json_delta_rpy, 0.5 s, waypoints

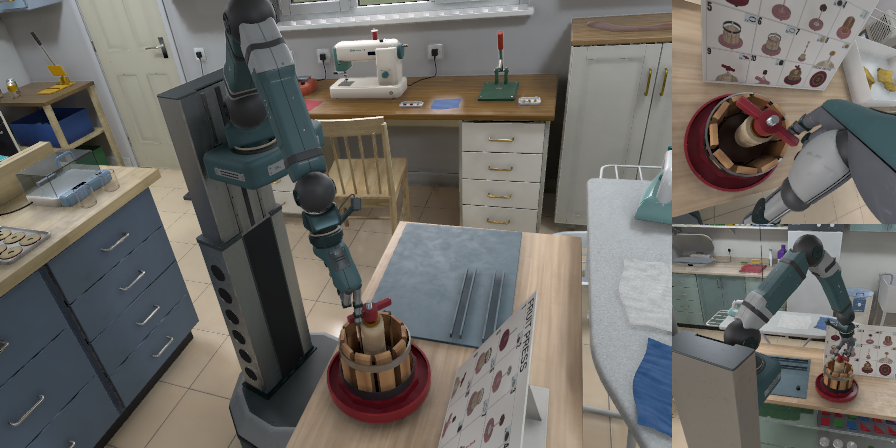R 500 -238 1029, -32 18 -93, 80 -47 -36, 73, tips 15 -12 123, 16 108 123, 7 43 74. Base. Camera 1038 -835 1699, -57 64 -53, 79 59 -14

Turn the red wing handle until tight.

{"arm": {"position": {"x": -0.1, "y": -0.9, "z": -0.2}, "rotation": {"roll": 0.1, "pitch": 0.1, "yaw": 0.0}, "grip": 0.74, "thumb": {"thumb_x": 0.0, "thumb_y": -0.3, "thumb_z": 0.3}, "index": {"index_x": -1.6, "index_y": -1.8, "index_z": 0.2}, "middle": {"middle_x": 0.0, "middle_y": 0.1, "middle_z": -0.7}}}
